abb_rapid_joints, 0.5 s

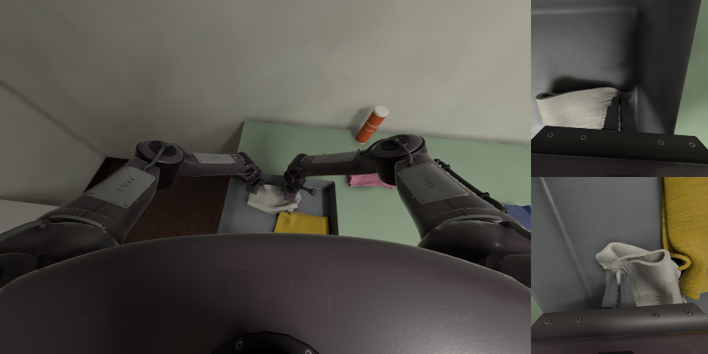R joints 65 17 -123 68 -43 -14 71, 447 -118 33, 8 -2 -100, -96 28 -9, 3. L joints 62 7 -121 55 -35 -11 35, 498 41 25, 20 -10 -98, 94 -27 22, 2. Torso joints 931. Base. Head 0 62. Camera 120 -1 843, 47 0 -88, 0 -100 0
T_ROB_R: MoveAbsJ [64.9,16.5,-122.5,68.4,-43.4,-14.1,71.3], vmax, fine, tool0;
T_ROB_R: g_MoveTo 3.1;
T_ROB_L: MoveAbsJ [61.5,7.3,-121.0,55.3,-34.8,-11.5,35.4], vmax, fine, tool0;
T_ROB_L: g_MoveTo 2.3;
Set_torso [931.3];
Set_base [0.0,0.0,0.0];
Set_head [0.0,62.0];

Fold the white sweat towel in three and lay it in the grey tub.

T_ROB_R: MoveAbsJ [64.7,16.4,-122.6,68.1,-43.5,-14.1,71.3], vmax, fine, tool0;
T_ROB_R: g_MoveTo 0.1;
T_ROB_L: MoveAbsJ [61.6,9.2,-121.5,55.5,-34.1,-10.9,34.1], vmax, fine, tool0;
T_ROB_L: g_MoveTo 0.0;
Set_base [-0.2,0.3,0.0];
